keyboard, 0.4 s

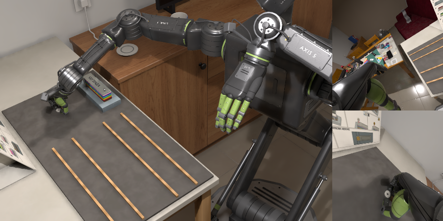R -463 1101 1296, 0 100 1, -75 -1 66, 11, tips 17 27 107, 18 63 108, 6 44 74, -10 40 66, -22 39 60. L 126 755 856, 0 100 0, 68 0 74, 96, tips 15 12 123, 21 -106 124, 4 -106 125, -13 -107 122, -28 -104 102. Base. Camera 1945, -4 65 76, 100 6 0

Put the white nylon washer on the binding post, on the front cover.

R> x1 index 0 -6 0
